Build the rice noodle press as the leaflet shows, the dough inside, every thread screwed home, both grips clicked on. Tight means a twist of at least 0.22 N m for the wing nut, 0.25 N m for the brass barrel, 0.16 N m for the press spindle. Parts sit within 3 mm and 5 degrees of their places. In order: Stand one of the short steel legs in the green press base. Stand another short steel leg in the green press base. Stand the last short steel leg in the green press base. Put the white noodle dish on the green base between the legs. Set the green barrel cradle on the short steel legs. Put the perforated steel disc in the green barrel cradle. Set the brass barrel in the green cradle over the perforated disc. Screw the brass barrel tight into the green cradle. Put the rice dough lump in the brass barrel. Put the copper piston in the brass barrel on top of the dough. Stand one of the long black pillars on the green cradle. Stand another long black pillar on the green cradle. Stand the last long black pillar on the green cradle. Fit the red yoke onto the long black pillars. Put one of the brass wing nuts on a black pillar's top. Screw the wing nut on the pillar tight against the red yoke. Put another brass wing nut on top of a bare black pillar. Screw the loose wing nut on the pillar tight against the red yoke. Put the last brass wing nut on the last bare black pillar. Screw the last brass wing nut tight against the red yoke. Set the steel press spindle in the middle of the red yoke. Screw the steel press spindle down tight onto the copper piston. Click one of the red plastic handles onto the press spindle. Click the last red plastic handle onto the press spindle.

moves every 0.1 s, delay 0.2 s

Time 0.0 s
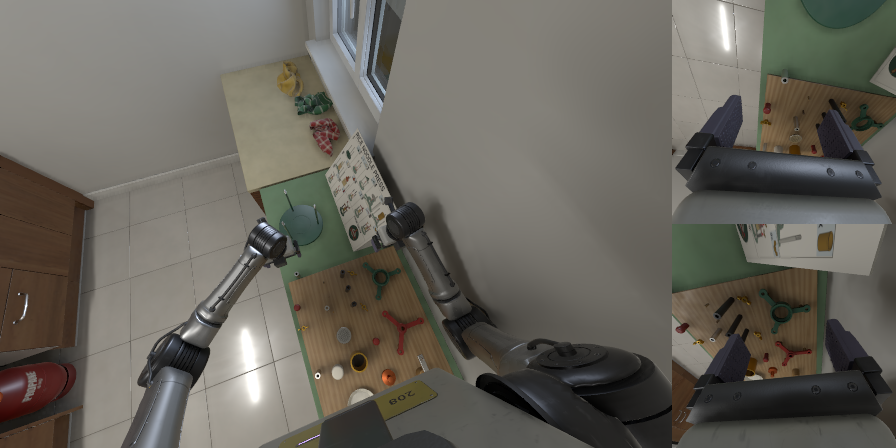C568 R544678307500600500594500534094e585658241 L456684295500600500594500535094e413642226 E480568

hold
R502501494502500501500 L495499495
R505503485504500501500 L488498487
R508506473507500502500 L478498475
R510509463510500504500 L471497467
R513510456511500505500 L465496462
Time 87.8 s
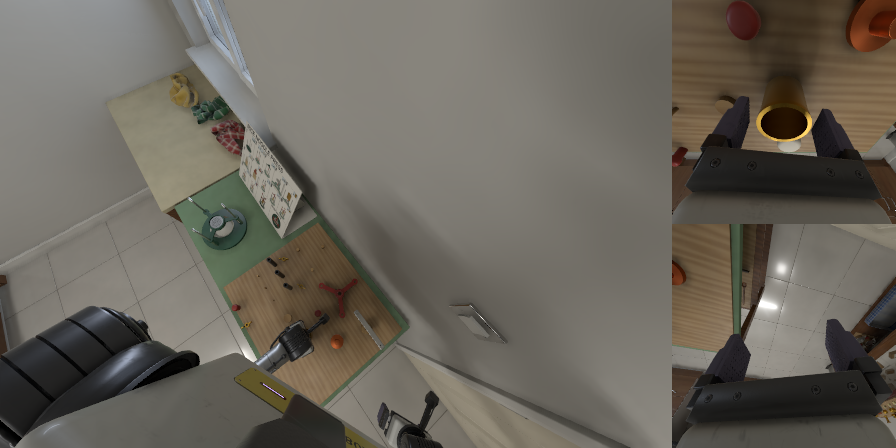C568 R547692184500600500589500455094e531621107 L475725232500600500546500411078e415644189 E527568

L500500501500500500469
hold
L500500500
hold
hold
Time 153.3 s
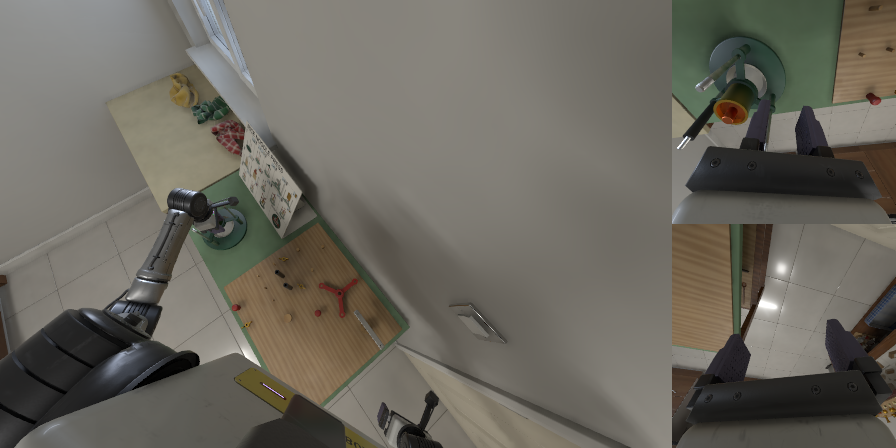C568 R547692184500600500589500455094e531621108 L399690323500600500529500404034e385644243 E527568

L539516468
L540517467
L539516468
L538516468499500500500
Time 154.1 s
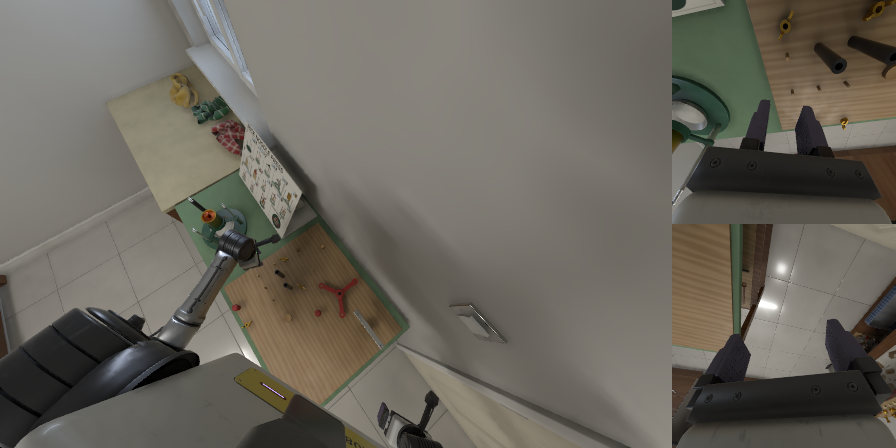C568 R547692184500600500589500455094e531621107 L433704296500600500530500404034e400651221 E527568

L514506488
L510504493
L505502497
hold
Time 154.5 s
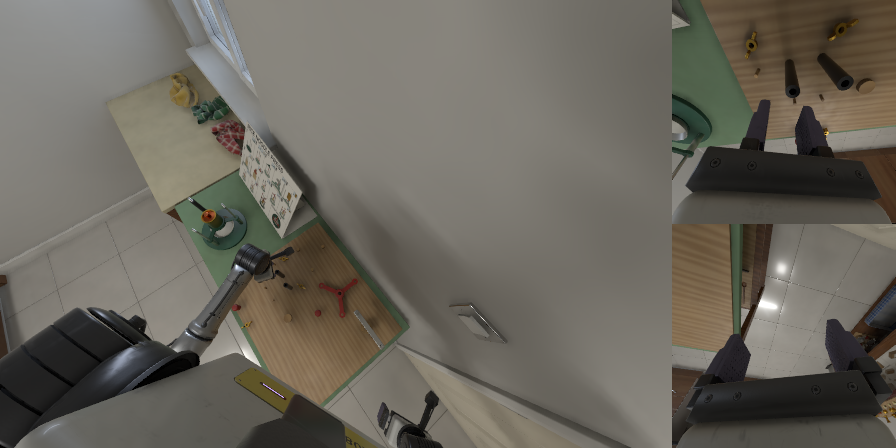C568 R547692184500600500589500455094e531621107 L443708288500600500530500405034e406652215 E527568

hold
hold
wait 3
L506504501
L511509503
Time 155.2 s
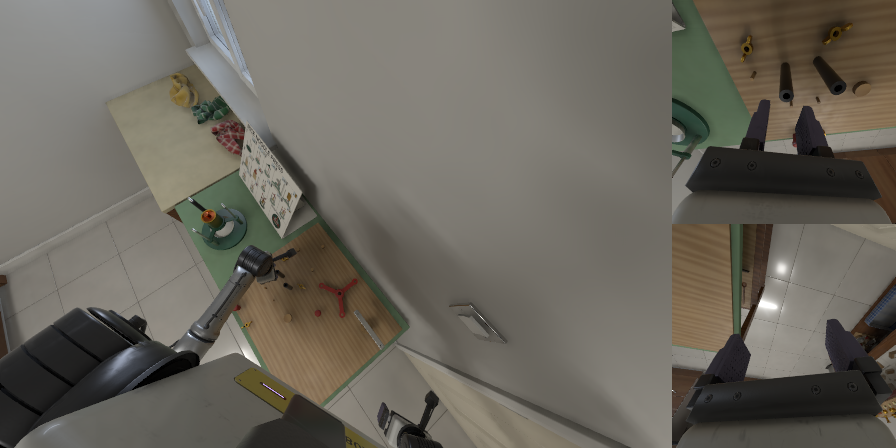C568 R547692184500600500589500455094e531621107 L444708287500600500530500404034e407652215 E527568

L511514503
L505518502
L501519500
L500517500
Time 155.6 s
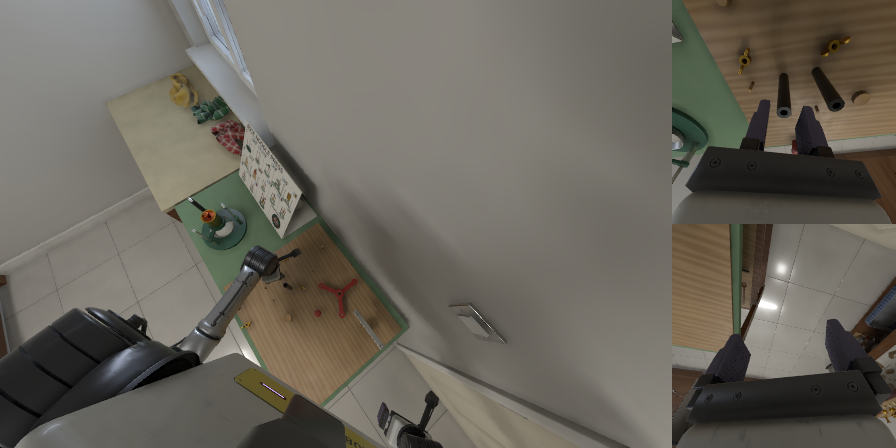C568 R547692184500600500589500455094e531621107 L448713288500600500530500404034e409654216 E527568

L500513500
L500509500
hold
hold
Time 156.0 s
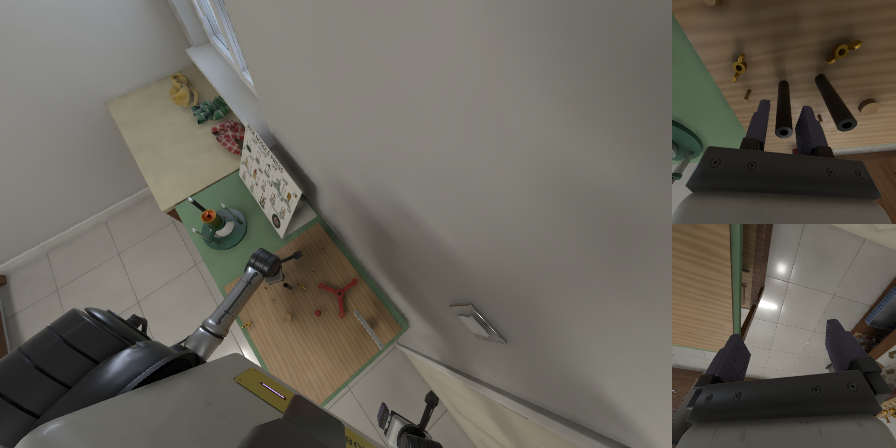C568 R547692184500600500589500455094e531621107 L448720288500600500530500405034e411654218 E527568

L500500500500500500475
hold
hold
hold
hold
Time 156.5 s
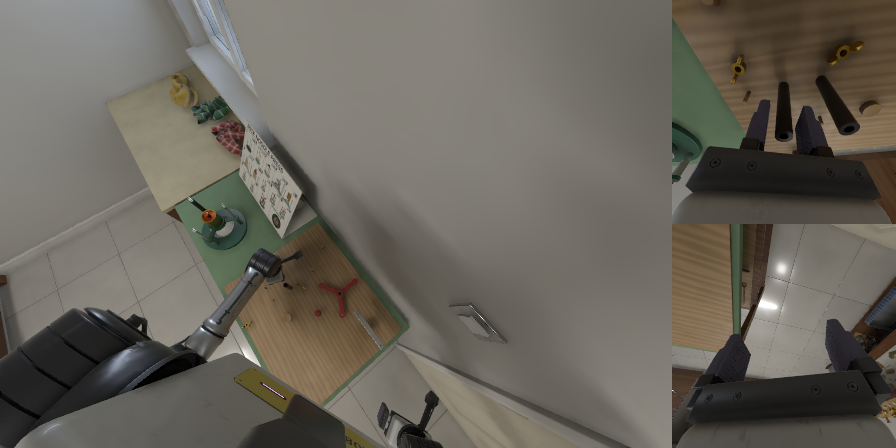C568 R547692184500600500589500455094e531621107 L448720288500600500530500404031e411655218 E527568

hold
hold
hold
L500489500e501499496
L500477500
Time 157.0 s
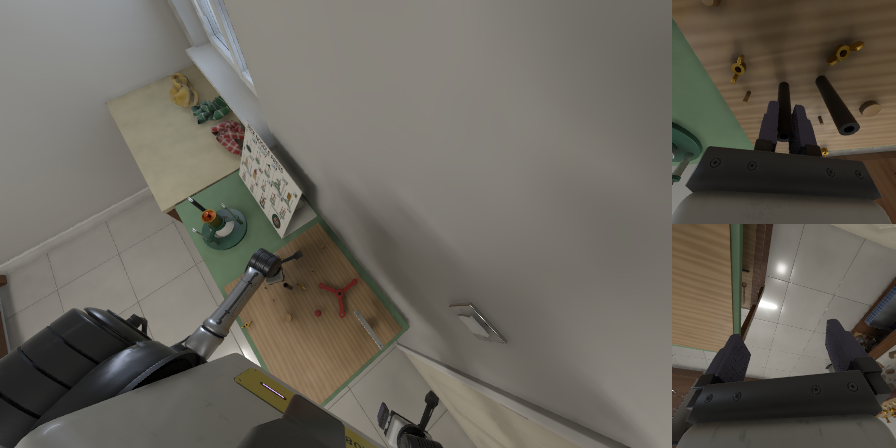C568 R547692184500600500589500455094e531621107 L448720288500600500530500404016e411655218 E527568

L498465503
L493458508
L484459518
L476466528
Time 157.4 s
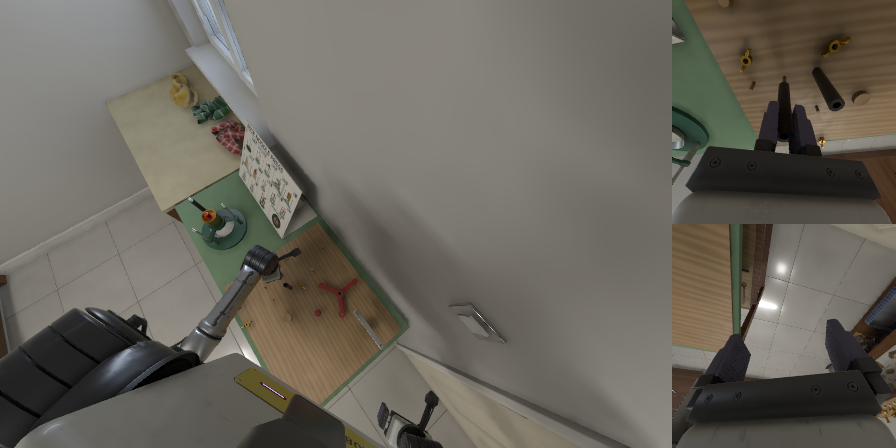C568 R547692184500600500589500455094e531621108 L447709289500600500530500404016e410654217 E527568

L471471535e486499526
L469474536e487498528
L469476536e485497529
L468476536e484495531
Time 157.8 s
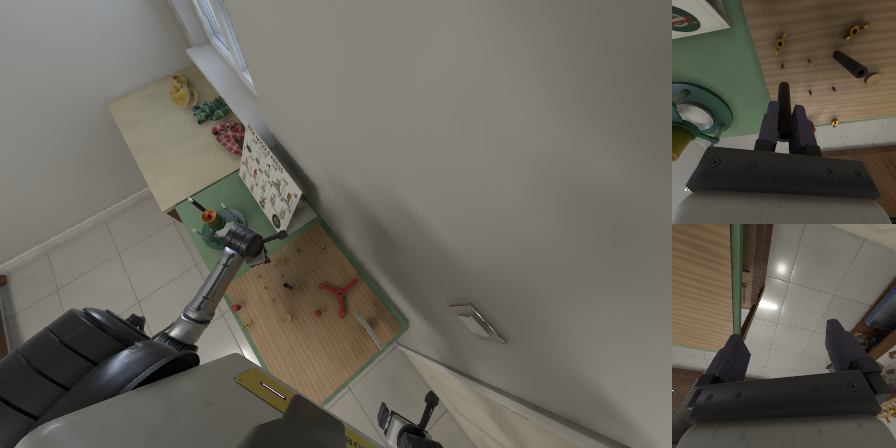C568 R547692184500600500589500455094e531621107 L437695300500600500530500404016e404653225 E527568

L469476536e485494531
L469476536e486492532
L469476536501500500500e483489533
L468476536e471480535
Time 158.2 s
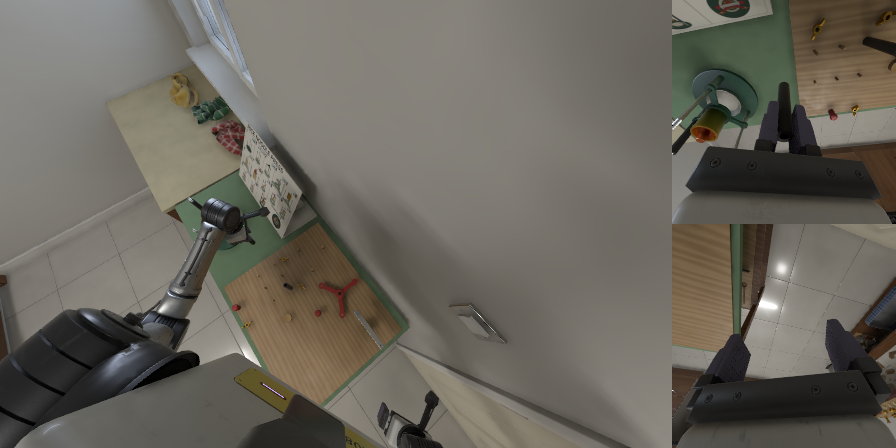C568 R547692184500600500589500455094e531621107 L423684316500600500529500404016e397651238 E527568

L468475536e460469537
L468475536e459462537
L470478535e472468532
L472481532e486479527
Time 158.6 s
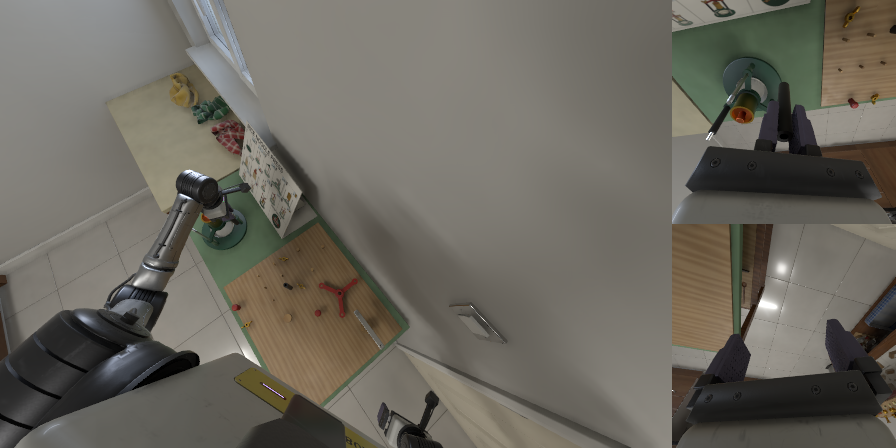C568 R547692184500600500589500455094e531621107 L410674331500600500529500404016e385642253 E527568

L477484527
L481488521
L487492515
L492496509
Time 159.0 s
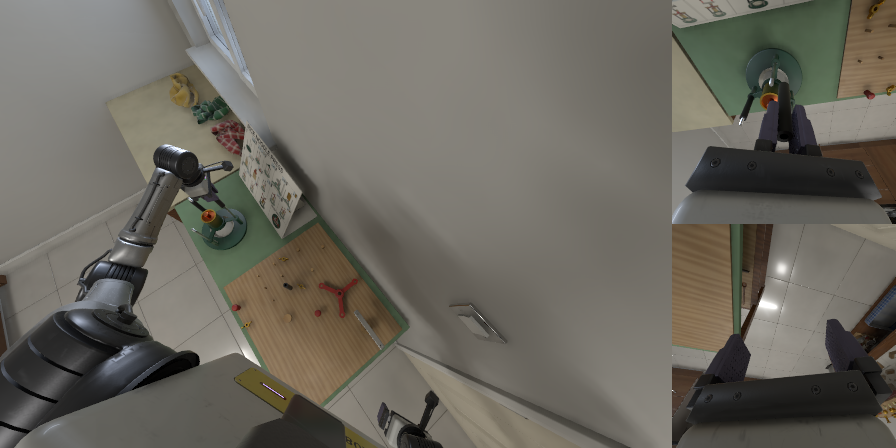C568 R547692184500600500589500455094e531621107 L398666344500600500530500404016e377632265 E527568

L496499504
hold
hold
hold
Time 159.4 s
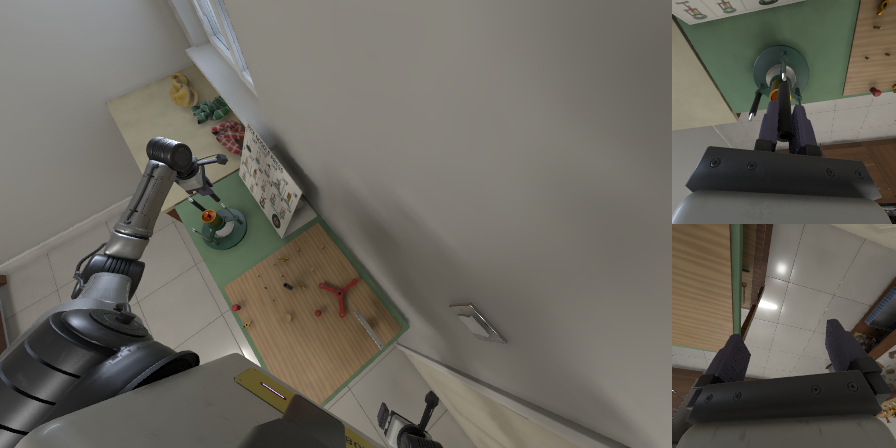C568 R547692184500600500589500455094e531621107 L395664347500600501529500404016e376630268 E527568

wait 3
L500507500
L500514500499500500500
L500516500
L500513501
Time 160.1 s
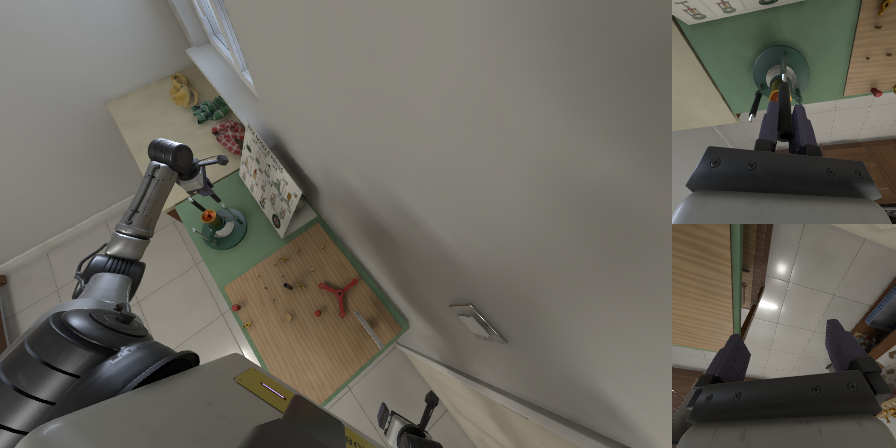C568 R547692184500600500589500455094e531621107 L395666347500600500529500404016e376630268 E527568

L500511500
L501512500
L500518500
L500526500
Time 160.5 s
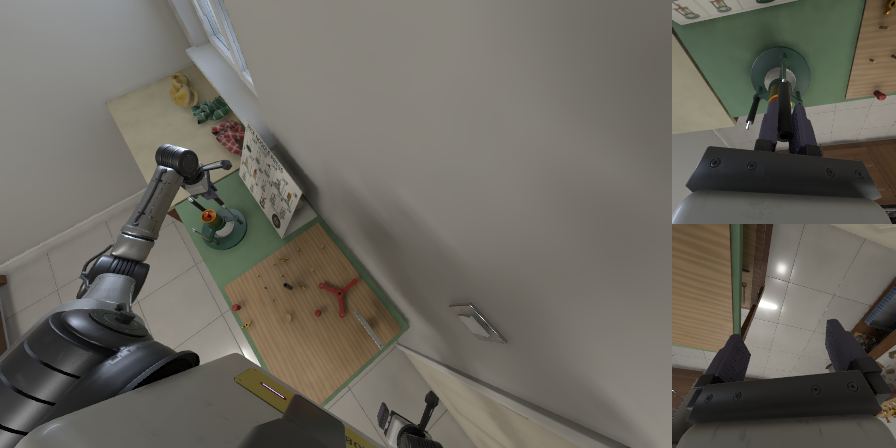C568 R547692184500600500589500455094e531621107 L395672348500600500529500404016e378631268 E527568

L500534500
L500539500
L500538500e514511499
L500535500
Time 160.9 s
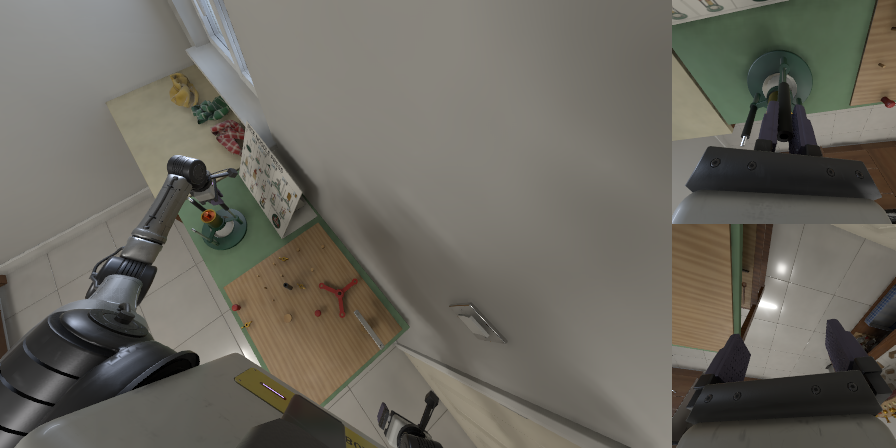C568 R547692184500600500589500455094e531621107 L395685348500600499530499404016e380634268 E527568

L501528500
L500521500
L500514500
L500510500
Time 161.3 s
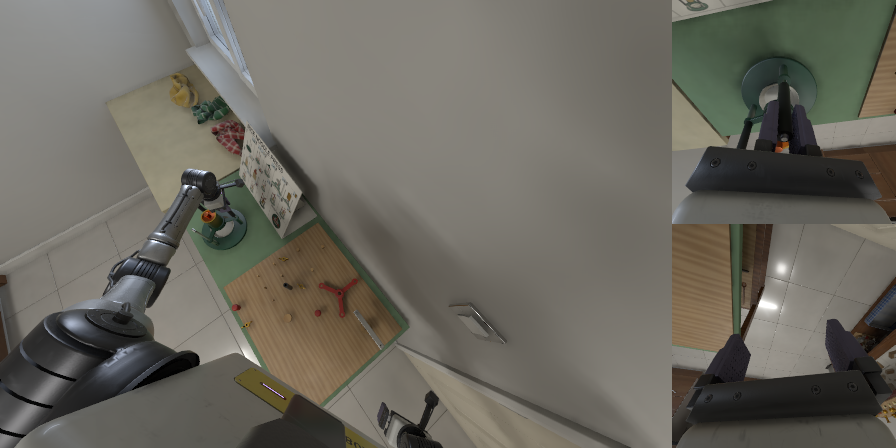C568 R547692184500600500589500455094e531621108 L395699348500600500530500404016e386638268 E527568

hold
hold
hold
hold
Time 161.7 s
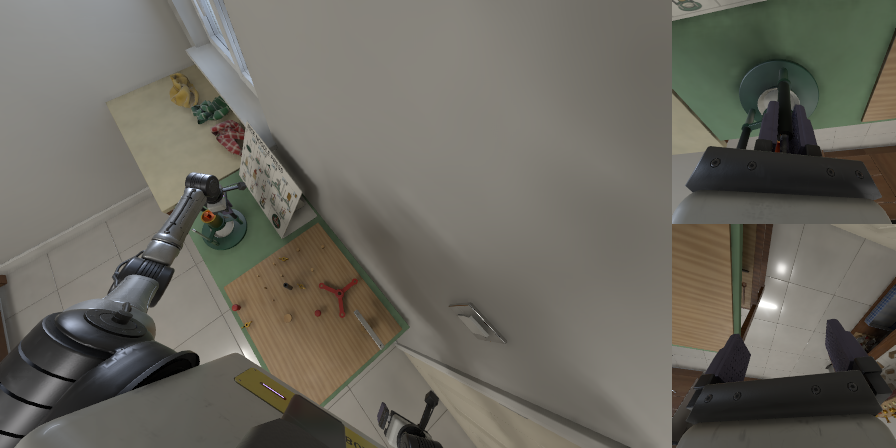C568 R547692184500600500589500455094e531621108 L395702348500600500530500404016e387639268 E527568

L500500500500500500518
hold
hold
hold
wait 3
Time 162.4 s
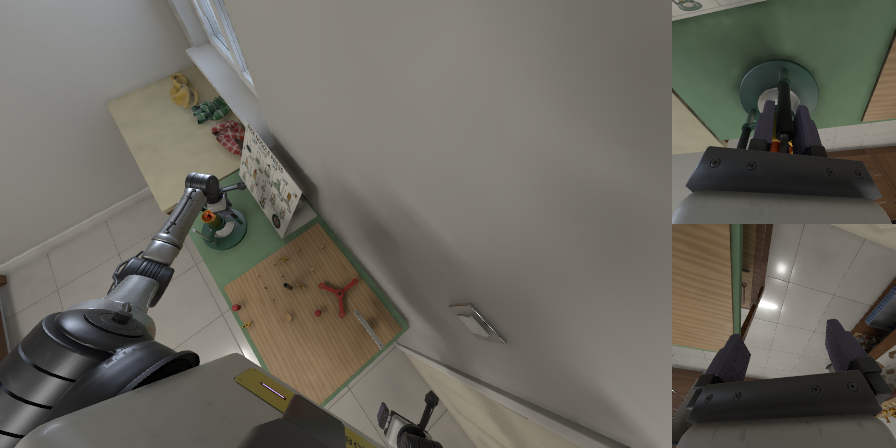C568 R547692184500600500589500455094e531621107 L395702348500600500530500404028e387639268 E527568

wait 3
L500490500
L500478500
L500465500
L503459496
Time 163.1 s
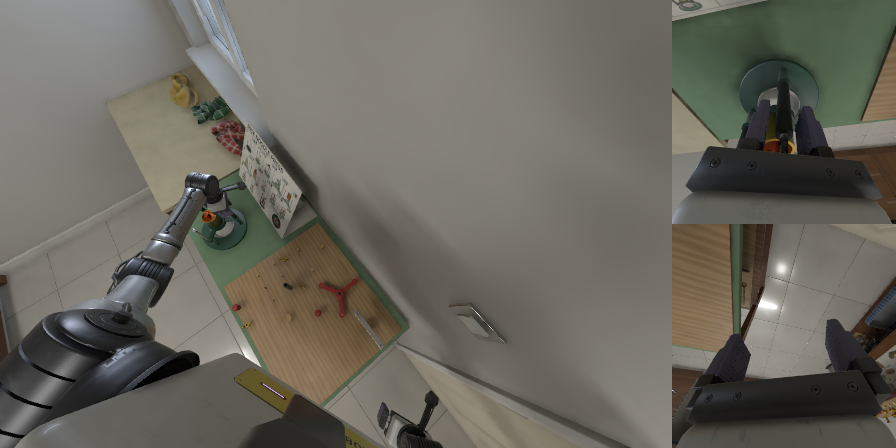C568 R547692184500600500589500455094e531621107 L395701347500600500529500404034e387639268 E527568

L513469484
L524485470e496507476
L531500461e502513469
L532509459
